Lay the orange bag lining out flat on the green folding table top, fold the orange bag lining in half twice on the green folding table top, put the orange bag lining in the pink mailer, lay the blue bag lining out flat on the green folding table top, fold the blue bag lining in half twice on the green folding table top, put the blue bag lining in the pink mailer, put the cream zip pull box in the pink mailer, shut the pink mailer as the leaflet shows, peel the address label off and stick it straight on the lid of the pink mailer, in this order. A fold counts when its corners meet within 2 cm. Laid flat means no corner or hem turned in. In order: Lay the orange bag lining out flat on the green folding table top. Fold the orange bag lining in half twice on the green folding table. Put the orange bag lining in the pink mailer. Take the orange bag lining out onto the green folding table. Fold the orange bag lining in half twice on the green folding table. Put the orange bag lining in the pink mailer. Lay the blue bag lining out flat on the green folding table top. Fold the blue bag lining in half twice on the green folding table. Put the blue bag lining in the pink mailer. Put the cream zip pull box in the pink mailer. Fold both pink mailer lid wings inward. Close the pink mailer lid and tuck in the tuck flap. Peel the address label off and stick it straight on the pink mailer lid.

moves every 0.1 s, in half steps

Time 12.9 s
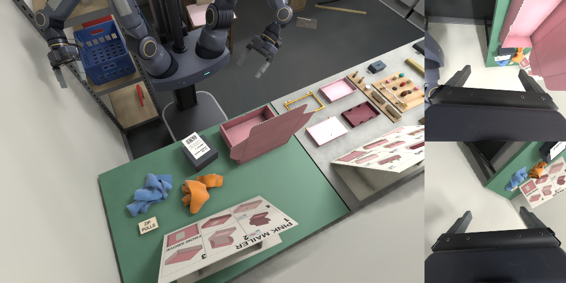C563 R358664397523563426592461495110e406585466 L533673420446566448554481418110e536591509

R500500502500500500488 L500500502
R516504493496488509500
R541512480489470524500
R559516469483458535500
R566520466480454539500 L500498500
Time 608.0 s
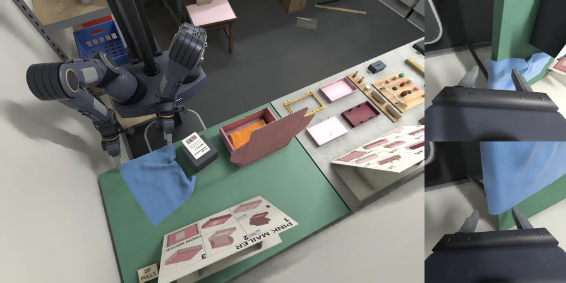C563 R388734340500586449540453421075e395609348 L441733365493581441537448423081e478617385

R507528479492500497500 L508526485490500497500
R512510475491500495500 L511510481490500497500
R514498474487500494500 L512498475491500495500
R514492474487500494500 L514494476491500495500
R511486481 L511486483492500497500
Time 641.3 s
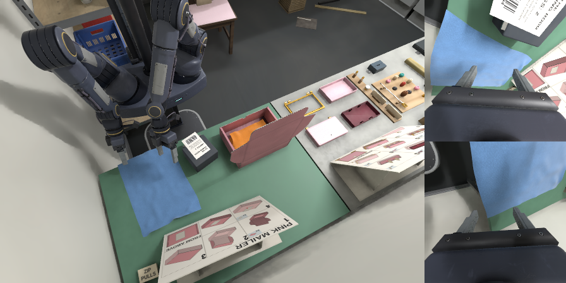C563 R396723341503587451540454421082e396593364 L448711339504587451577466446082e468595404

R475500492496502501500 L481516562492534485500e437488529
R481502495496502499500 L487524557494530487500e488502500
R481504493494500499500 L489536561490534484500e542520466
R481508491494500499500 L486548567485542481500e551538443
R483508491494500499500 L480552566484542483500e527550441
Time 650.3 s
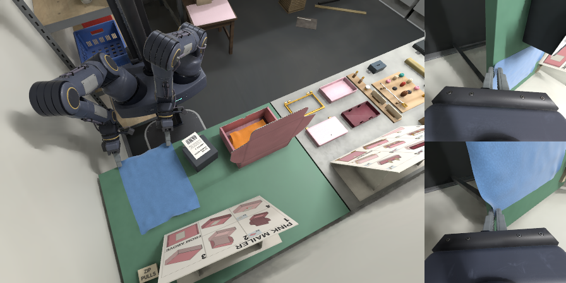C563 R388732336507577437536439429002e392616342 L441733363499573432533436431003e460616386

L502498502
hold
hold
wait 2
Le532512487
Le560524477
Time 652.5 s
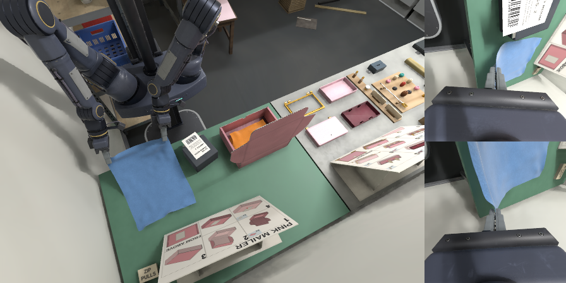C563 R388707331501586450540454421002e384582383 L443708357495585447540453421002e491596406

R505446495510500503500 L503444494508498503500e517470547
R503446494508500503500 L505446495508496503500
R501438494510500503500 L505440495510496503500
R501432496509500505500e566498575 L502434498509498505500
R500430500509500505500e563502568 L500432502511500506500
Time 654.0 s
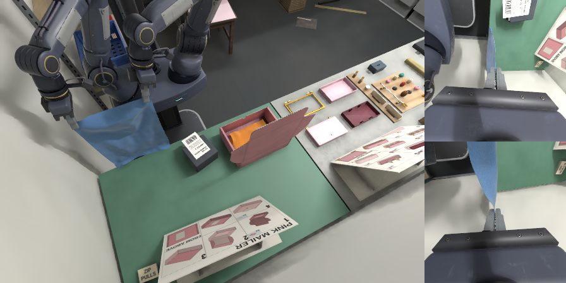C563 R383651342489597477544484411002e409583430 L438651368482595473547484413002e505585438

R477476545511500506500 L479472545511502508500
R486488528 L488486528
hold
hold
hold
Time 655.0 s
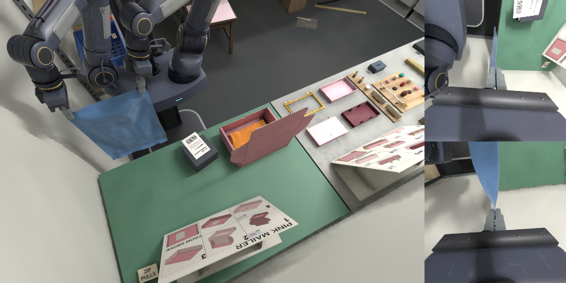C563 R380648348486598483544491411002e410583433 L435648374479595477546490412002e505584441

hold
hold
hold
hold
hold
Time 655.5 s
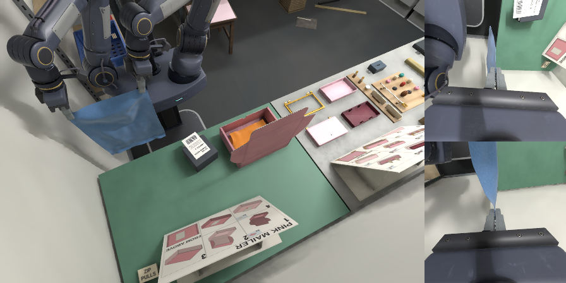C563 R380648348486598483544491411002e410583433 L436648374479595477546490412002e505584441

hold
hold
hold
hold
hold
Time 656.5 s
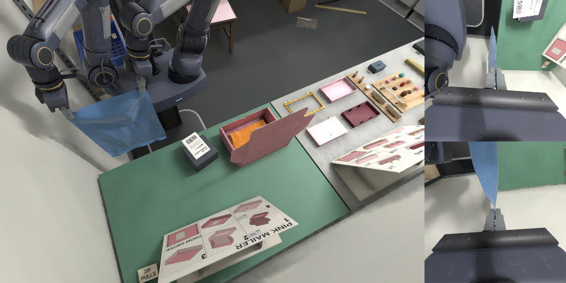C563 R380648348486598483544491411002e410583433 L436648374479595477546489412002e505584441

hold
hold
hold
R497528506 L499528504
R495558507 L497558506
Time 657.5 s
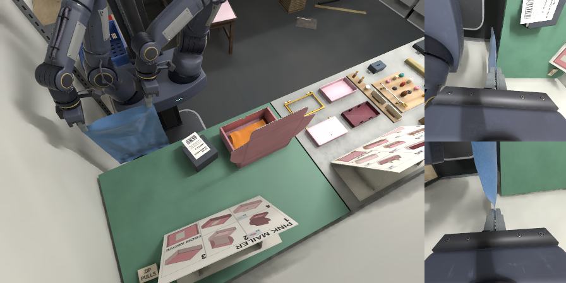C563 R379673349486598483544491411002e408582426 L435673375480595478546489412002e504586432

R501586496 L503586494500502502500
R503584490498500500500 L506584489498502502500
R507578483 L509580483
R512572475498500500500e495502410 L512574475496502501500
R517566466496500497500e504510406 L518568464
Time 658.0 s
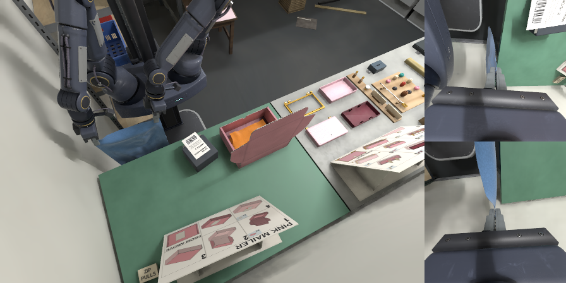C563 R380695345486597482544490411002e405580405 L437695371478595477545489412002e502592418

R526552449e511518411 L526554449496502501500
R532538432496500497500 L532540434496502499500
R538520423496500497500 L538522425496502499500
R541508419494500497500 L541510419496502497500
R543502415 L543504415494500497500
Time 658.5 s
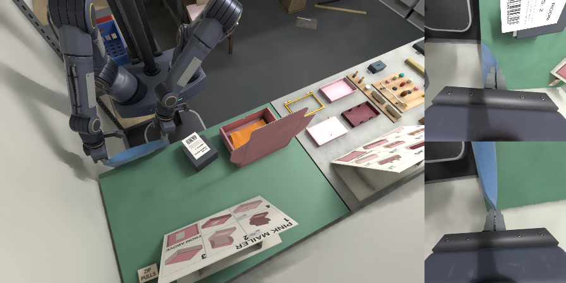C563 R389704327488597479543487411002e410586386 L445704353478594474543486411002e506601407

R543500415496498499500e537532455 L541502417e520532475
R541496415496500499500e536532461 L541498419496502499500e518532476
R541494419494500497500e530532464 L538494421496502497500e518534476
R538490423 L538490423494500497500
R538486423494500497500 L536486422
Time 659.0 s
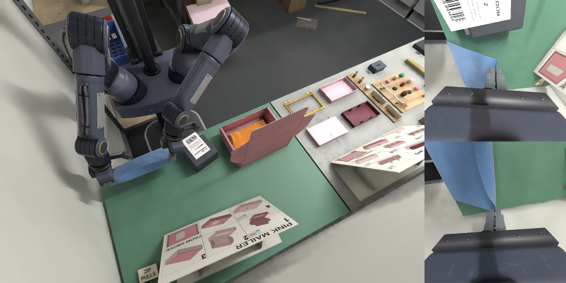C563 R399704305489597476543483411002e418594376 L456704332479594471543482411002e511610401

R538482423 L536484424496500499500
R538482425494500499500 L535482426496500497500
R538480425e525536469 L537480427494500497500
R538480425496500499500e523540467 L535480426
R538480425496500499500e518540464 L535480426496500499500
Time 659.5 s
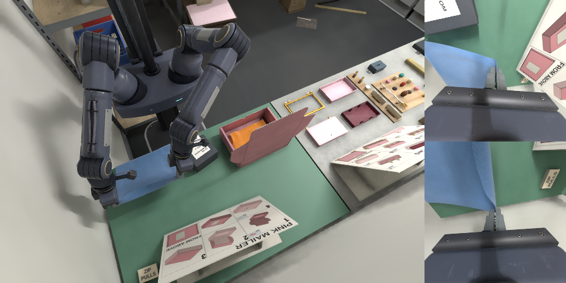C563 R409699285489596473543480412002e423602368 L465700312480593469542479412002e513619395

R537482427494500499500e512540463 L533480428496500497500
R535482430e510542463 L533480432494500497500
R529484440496500499500e505538466 L527484441
R518488464e501524478 L518490464
R506494489e501510492 L506494489
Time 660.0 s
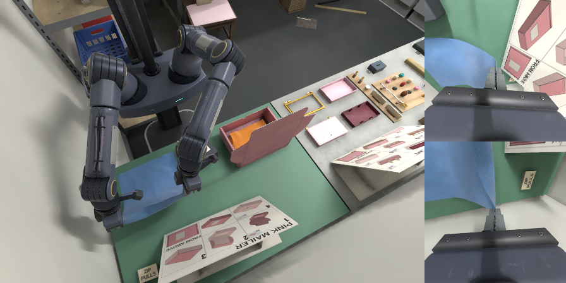C563 R417696269490595471543478413002e425611360 L473696296481592467542477412002e509627388

R500498502498500498500
L499498504498500500500
L500500502
hold
hold
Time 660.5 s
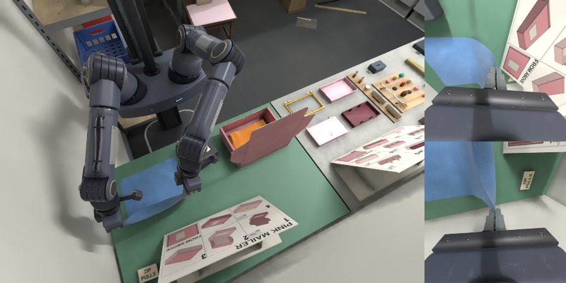C563 R417696269491595470543477413002e425611360 L473696296481592466542476413002e510626388

hold
R500496502
hold
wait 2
R490496525492500499500 L487494522493500495500
R477494547484500498500 L475492545488498488500
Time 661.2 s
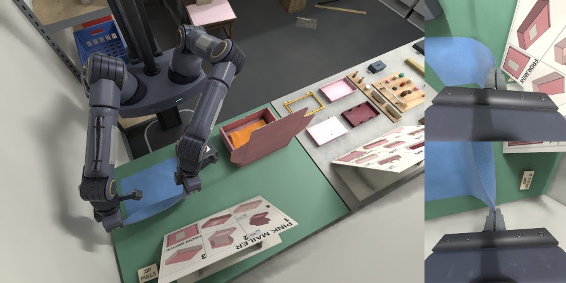C563 R417696270491595469543475413002e425609361 L472696297483592464542474413002e510625389

R466494568478502497500 L466494568484498485500
R461500573478502497500 L463502573484498485500
R462510577479502495500e476450553 L462512575484498485500
R462518577481502495500 L462518575486498486500e449432531
R462526575481502495500 L464524576486498488500e436440525
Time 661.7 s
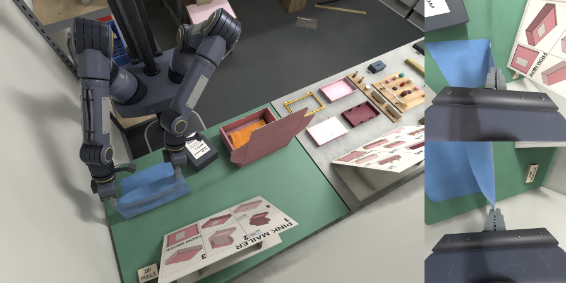C563 R408697288494587451540458419002e419594376 L463697315495587451539457419002e503606399

R465532572481502495500 L467528572486496488500e431450518
R466540568481502495500 L469538568486496488500e424466509
R468542562482500495500 L473542561486496486500e428482495
R472546554483500493500 L476548555486496486500
R477548547483500493500 L478550549486496488500
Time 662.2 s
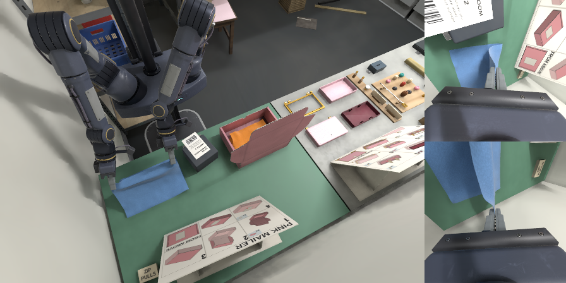C563 R399708305497578438537443427002e398589371 L455707331507580441535442426002e486599400

R482546540485502494500 L482548542487496490500
R485544534486502496500 L485542534489496492500
R487542530486500496500 L486542528489498494500
R488542526488500496500 L488542525489498494500
R490542523489500494500 L488540525491498495500
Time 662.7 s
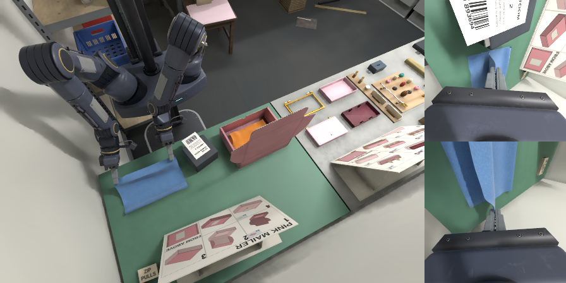C563 R395720313500570429534433434002e394600356 L451719339514573433532433433002e478608391

R490542523490500497500 L490538523491498495500
R494524515492500497500 L494522515
L499508506
hold
hold
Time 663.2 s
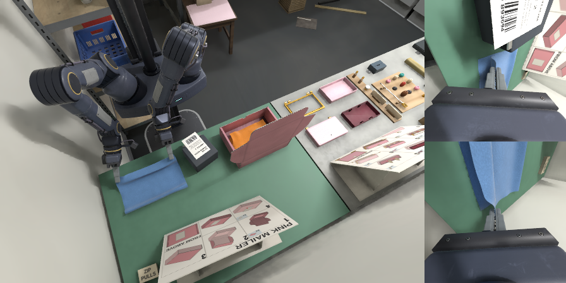C563 R394725316501567425532429437002e395609348 L449725342516570430531430436002e474613387

hold
hold
R502498500 L502500502
L504500503
hold
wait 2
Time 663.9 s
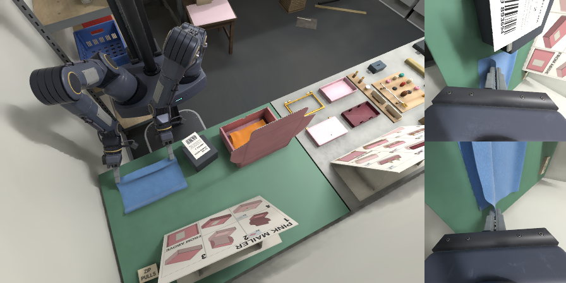C563 R394725315501567426532429437002e396609348 L450725342516570430531430436002e475613387

R508480485506502503500 L508480487504500501500
R517462466509502505500 L517464470510498501500
R525446455513500508500 L522450459514496502500
R525444453515500508500 L523448455516496502500
R528440448517500507500 L526444449516498504500
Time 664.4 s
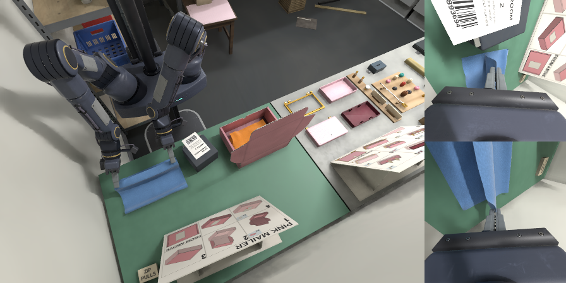C563 R398716307498573432535437431002e397596360 L454716334516576437533436431002e479605393

R528444446517500505500 L526446447515500508500
R528448446517498505500 L528448446514502512500
R530452446517498505500 L529450444514504514500
R533454442518498505500 L531452440514506514500
R533460440518498505500 L531460440512506514500
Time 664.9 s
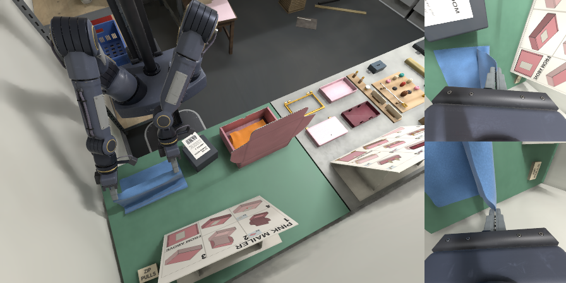C563 R406703292495583444538450422002e413593373 L461703319507585448538450422002e491602398

R532468438518498505500e576546495 L532470438512506514500
R529476442518498505500 L529478440512504514500
R517496468 L515496466
R498516502498500500500 L498514500498500500500
R481532534488502496500 L481530534491500491500
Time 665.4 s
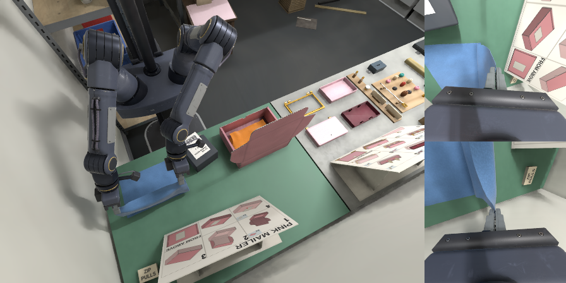C563 R411700281494588453541459418002e424601371 L466701308498589454540458418002e501610395

R474540553483502493500 L474538555486498486500
R470546562481502495500 L470544564486496486500
R468546562481502495500 L470544562486496486500
R469546560482502495500 L475546561486494486500e418488494
R471542556481502495500 L475546561486494486500
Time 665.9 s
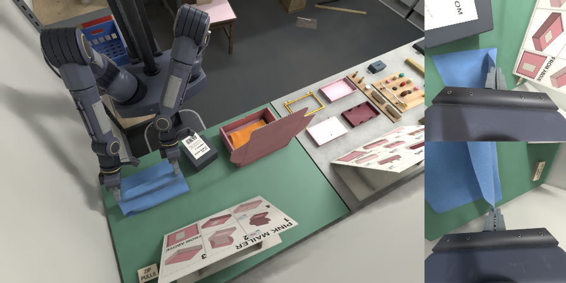C563 R403712295496579439537444426002e403595365 L459712322511582443536444426002e481603396

R476540553481500495500 L475544557486496488500
R478540551483500495500 L476542551486496488500
R479538547487500494500e471542449 L479538545487498492500
R479538543489500494500e481548451 L481536544489498494500
R480536541489500494500e489554452 L482534542490500497500
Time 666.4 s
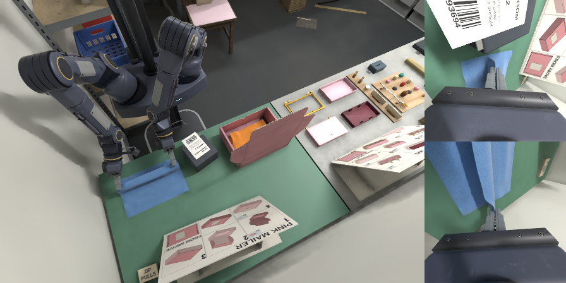C563 R397723308500570429534433434002e392603352 L453722335519573435532432434002e471609390

R484534538490500497500e497554455 L484534538491500495500
R490520525494500497500e499536469 L490520523
Re502516488
hold
hold
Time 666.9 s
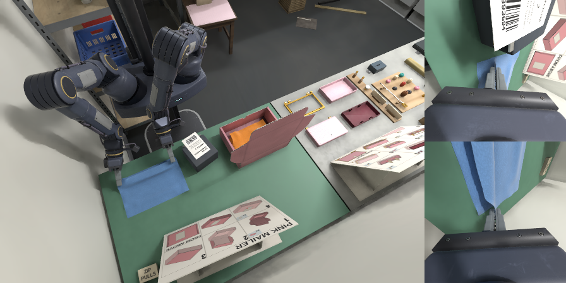C563 R395728313501567426532430437002e391611345 L451727340521570432530429436002e467613387

hold
hold
R499506510498500500500 L497506510498500500500
R497512520 L493514517
R496516524496500499500 L491518521498500500500
R497514522496500499514 L493516519498500500514
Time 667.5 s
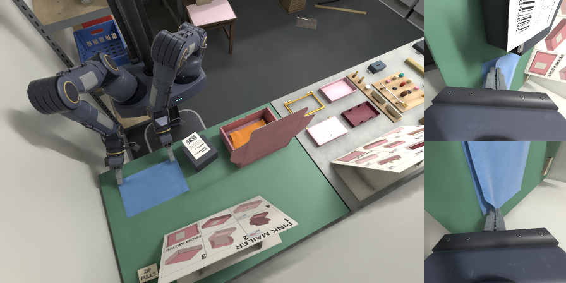C563 R394730315501566425532429438002e392615343 L449730342521570431530429437002e465616386

R500508516498500500510 L496508514498500500510
R501498506
L500496502
R500494502 L500496502
L500494502
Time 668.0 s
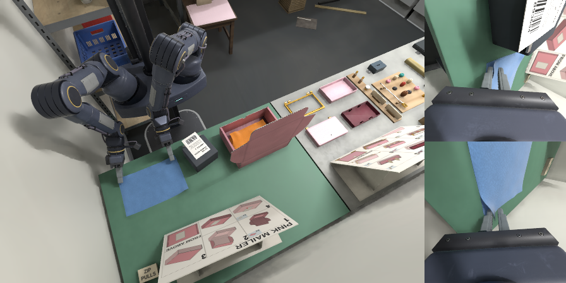C563 R394730317501566424532428438012e393616342 L449731343521569431530428437012e464617385

R499496506 L499494506
R493494517 L493494517
R487488530 L488490528
R489474533508498501500 L486474528505502505500
R494458523516498500488 L487458518511504510488
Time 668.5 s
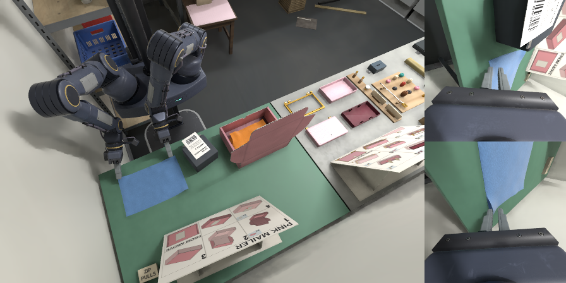C563 R392728322502567426532430437012e391614344 L446728347520570432531429436012e463614387

R509450505525502498500 L495452495519510511500
R518454491531512493500 L502456476525514508500
R528474476533526485500 L506472458528518500500
R533498469531540480500 L507494451529522492500
R536512465531546480500 L508508445528524488500
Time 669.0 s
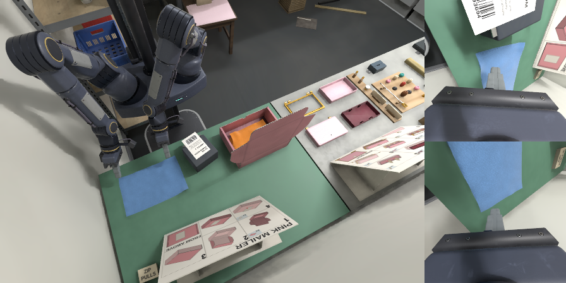C563 R397720318498584445514446417000e389594361 L447720341510584447523446419000e472603395

R538514465530548478500 L508510445526522488500
R537514467530548478500 L510510447526522488500
R538512465528548478500 L510510449526524486500
R542506464526546478500e649560520 L511510451526524486500
R535506471523540481500 L510508459524520487500
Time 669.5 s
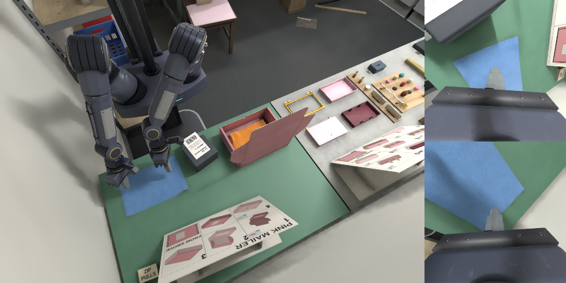C563 R407724308498595469468470410000e420602366 L449723326512593466500466406000e479613387

R520504485516524488500 L506504475515514492500
hold
hold
hold
hold
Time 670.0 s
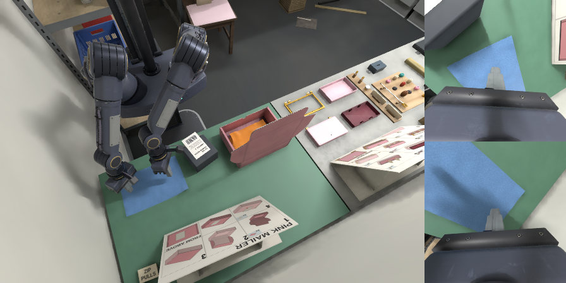C563 R409725306500597476457479412000e427606366 L450724323513595472494472404000e481617385

hold
R500500500500502500500
L500498502
R500500502500502500500
hold
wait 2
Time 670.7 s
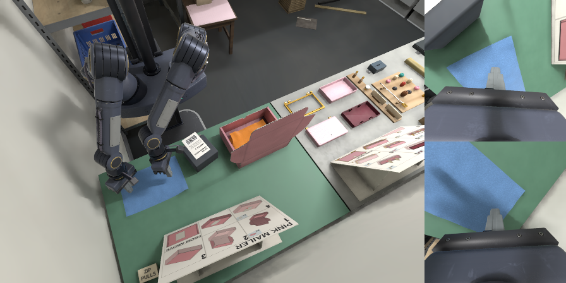C563 R409725306500597477456479413000e427607366 L450724322513595472494472404000e481617385

R506512489500500498500 L490518500502498514500
R509526479 L482534499502498527500
R509532479500500498500 L486538498500498524500
R506526489 L490526499500500514500
R503522496 L493524503499500508500
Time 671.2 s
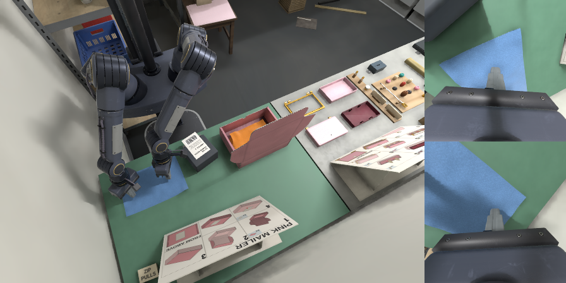C563 R411731302501597477456480413000e427612361 L447731322499596473499473404000e487623382

R500520500 L497520504
R500512502 L500512502
hold
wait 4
L502500502
R502502500500498500500 L499502504
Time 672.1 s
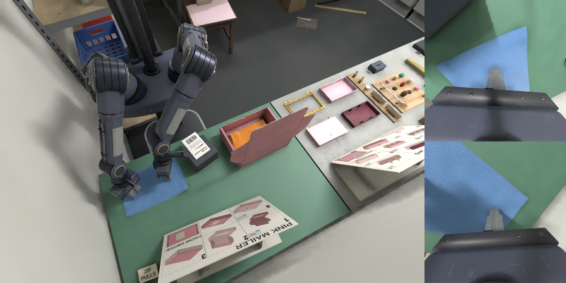C563 R411733302501597477456480413000e426613359 L447733322498596472499472404000e487625381

R508502489498486500500e497508491 L492500511498492502500
R514502474496470501500 L481500517495484505500
R517504466494460501500 L474500524495480507500
R521504467494458501500 L472500526495478507500
R525504471494456501500 L470500526495478507500
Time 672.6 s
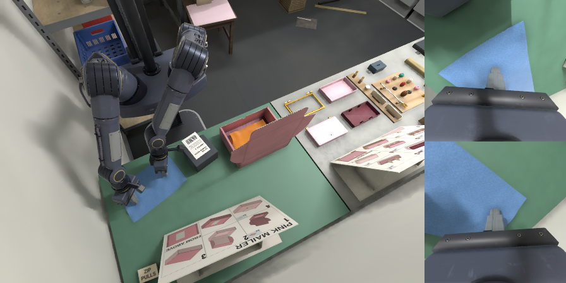C563 R415733295507596474482476405000e422613355 L441733326498595468515469406000e481621383

R530504476494456501500 L468498525493478507500
R533504483494456501500 L468498525493478507500
R536504489494456501500 L466498527495478507500
R539504496494456499500e478504487 L466498525495478507500
R540504502494456499500e478502487 L466498525493480509500e434482520
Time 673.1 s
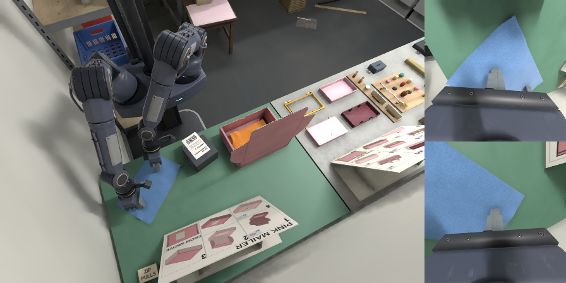C563 R423733291516595474520471406000e416613352 L433733332499593462535465413000e467615386

R543506509494456499500e476500486 L466498525493480509500e430482522
R546506515492456499500e474500486 L466498525495478509500e432486522
R547506523494454499500e474498488 L466498523495478509500e434490524
R548506531494454497500e475500490 L466498521493478509500e435492527
R547506537494456497500e471500490 L468498522493480509500e437494529
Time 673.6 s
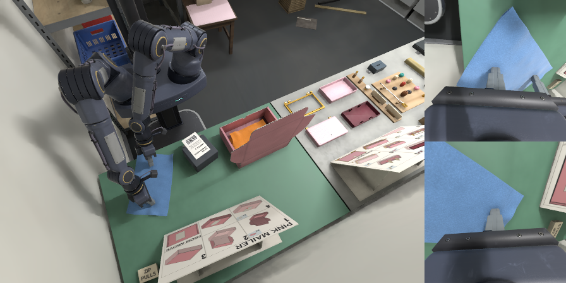C563 R434733295526593476553465423000e410612350 L424733338499590457553464424000e449611392

R548506544496456497500e464500486 L468498522493480509500e439496531
R545506547496458497500e462502484 L471498520495480509500e443498532
R542506545496462497500e468502487 L475498516495482507500
R527506532498476500500e479504489 L486498510
R514506516e491506493 L495498505498496502500
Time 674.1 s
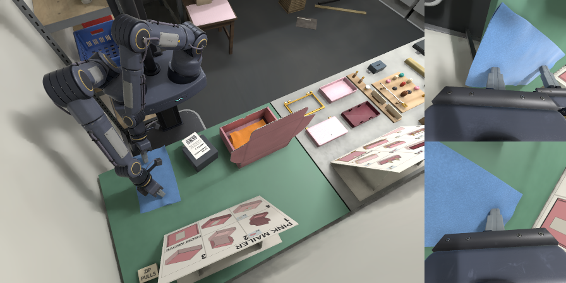C563 R442733303533592481572462442000e403611348 L418733341501588453565464433000e436611400

Re497506495 L502498502
hold
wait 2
L500500502
R501504508500498498500 L500502502
R500504510 L491502503
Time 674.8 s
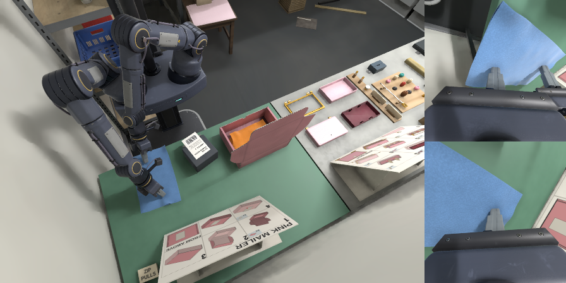C563 R443733304534592481573462443000e402611348 L418733341500588453565464433000e435611400

R498504514 L483500504
R496504516 L479500505
R494500515e488500496 L479496505
R496480512e489486506 L485478504
R493458507500502502540e496468524 L497460504500502500540
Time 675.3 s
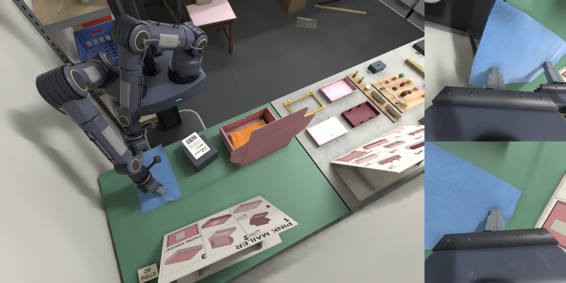C563 R442732306534592481573462443000e399609348 L413731342500588453565464433000e436611400

R469446505495516509540 L522452517504512499540
R438454509491532517540 L544458533508522499540
R418468510487544520540 L554470543510530498540
R406478508484548524540 L558478545511534496540
R400482509484552526536 L562482548511536496540
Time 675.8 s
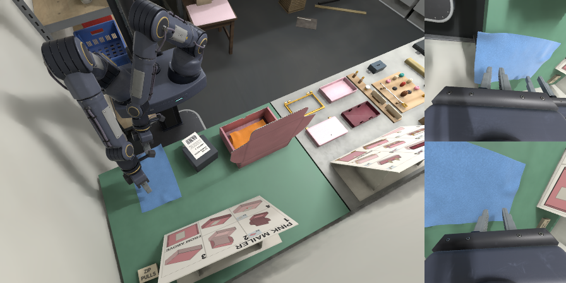C563 R425722307514593467559465427038e408598363 L423722350493591460549468419022e455600401

R403482512484550524540 L562484548510536498540
R405486528485546520530 L552488544504532499540
R412494545486536514500 L541496537498524500531
R438504551489520504500 L522506528494512499500e500494510
R469510546494504497500 L502510512492502501500e516510488
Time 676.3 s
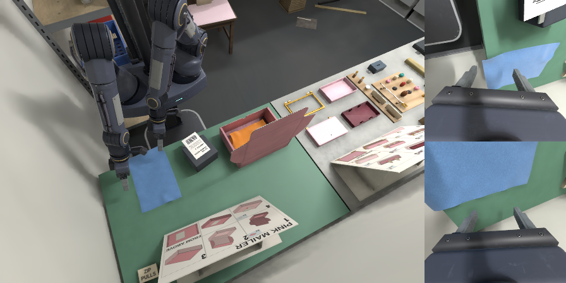C563 R404720315489589455537462415082e418596372 L435720359486592464528469409082e467595404

R485514544497498495500 L491514503488498502500e529522472
R489512545497496493500e434490470 L490512500487498504500e538528465
R486514551497494491500 L490510502485498506500
R479520572496490487500 L486514502477496507500
R476526591494488485500 L482520501472494508500
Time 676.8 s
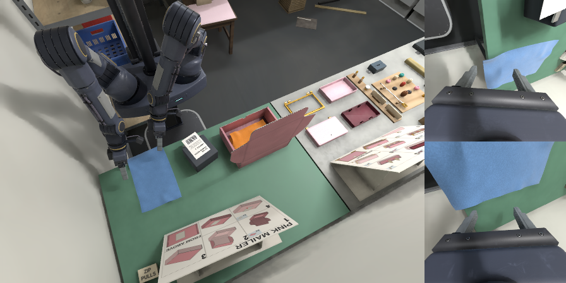C563 R400724328497588452538457418082e400595364 L433723359483586451531458415082e477603395

R478524590494488483500 L480518501472494510500
R487518571496490485500 L484512502476496509500
R494510542497494491500 L491506503
L498502502
hold
